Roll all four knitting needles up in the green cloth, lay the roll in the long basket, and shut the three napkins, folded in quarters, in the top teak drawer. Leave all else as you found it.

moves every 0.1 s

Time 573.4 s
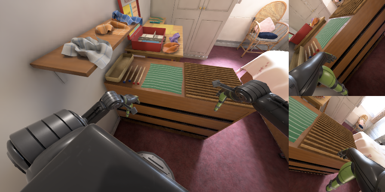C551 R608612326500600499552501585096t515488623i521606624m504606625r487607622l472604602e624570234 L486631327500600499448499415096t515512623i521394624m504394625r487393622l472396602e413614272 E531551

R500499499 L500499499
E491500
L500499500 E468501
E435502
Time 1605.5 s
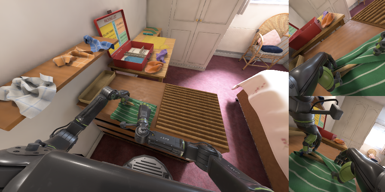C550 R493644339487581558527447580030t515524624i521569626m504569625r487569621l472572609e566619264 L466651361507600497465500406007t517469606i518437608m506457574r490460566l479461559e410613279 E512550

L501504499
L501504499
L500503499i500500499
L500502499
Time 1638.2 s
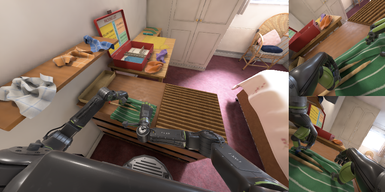C550 R497646341491579561526443578035t514521624i522572625m504572625r487573622l472575610e569610275 L463649358506600497460500408000t517461606i519448608m507456566r490458558l478459553e406612277 E512550

L486499500500497501500t500505500i499493500m500500504r500500504l500501504
L482499500500497501500i499493500m500502505r500500504l500501503
L480499501501497501500t500506500i499492500m500502504l500501502
L479499501501497501500m499501503r500500502l500500502
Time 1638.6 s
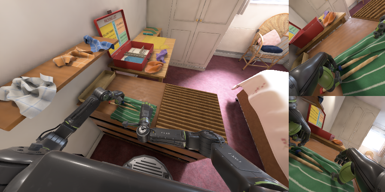C550 R497646341491579561526443578035t514521624i522572625m504572625r487573622l472575610e569610275 L455649358505600498464500407003t517467606i518439608m507458572r490458563l478460557e402610275 E512550

L481500500500497500500t500505501i499495500m499499503
L483499500500497500500r500500502l500500502
L487501499r500501501
L489501499t500501500r500501501
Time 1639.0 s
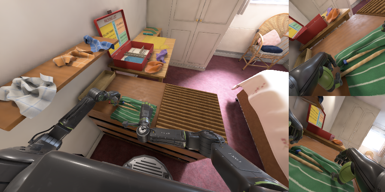C550 R497645341491579561526443578035t514521624i522572625m504572625r487573622l472575610e569610275 L448650358505600498467500406009t517470607i518436608m506457574r490459565l478460559e398608272 E512550

L491503499l501501501
L493504498r500501501
L494505498
L496506499
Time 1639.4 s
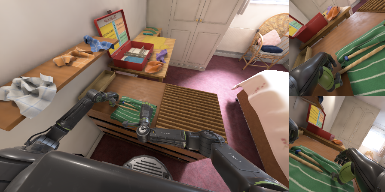C550 R497645341491579561526443578035t514521624i522572625m504572625r487573622l472575610e569610275 L445652358505600498467500406009t517471607i518435608m506457574r490460566l479461560e397608271 E512550

L498506499
L500506499
L500506499
L501506499
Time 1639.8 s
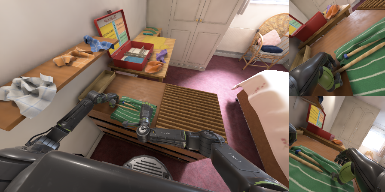C550 R497646341491579561526443578035t514521624i522572625m504572625r487573622l472575610e569610275 L444655358505600498467500406009t517471607i518435608m506457574r490460566l479461560e397608270 E512550

L501505499
L501504499
L501502499
hold
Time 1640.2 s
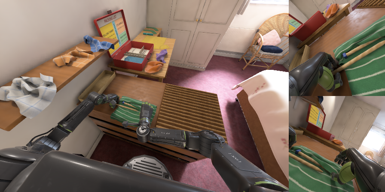C550 R497646341491579561526443578035t514521624i522572625m504572625r487573622l472575610e569610275 L444657358505600498467500406009t517471607i518435608m506457574r490460566l479461560e398609270 E512550

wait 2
Lt500495500i501505500
hold
Li500505500
Lt500498500i500505500
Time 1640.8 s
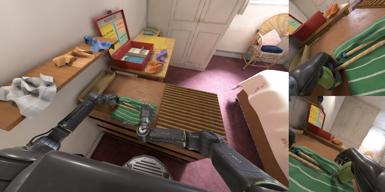C550 R497646341491579561526443578035t514521624i522572625m504572625r487573622l472575610e569610275 L444657358505600498467500406003t517466607i518440608m506457574r490460566l479461560e398609270 E512550

Li500505500
Lt500503499i500501499
Lt501499498i501502498m500499499r500500499l500500499
Lt501496497i501504497m500500497r500500497l500500497
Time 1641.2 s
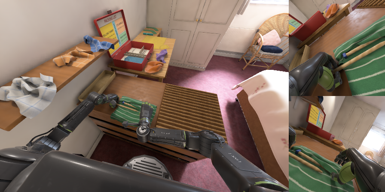C550 R497646341491579561526443578035t514521624i522572625m504572625r487573622l472575610e569610275 L444657358505600498467500406002t518467606i519442607m506457573r490460565l479461559e398609270 E512550

Lt501494498i501506497l501500497
Lm500500497r500500497
Lt500494498i501507497m500500497r500500497l501499497
Lm500500497
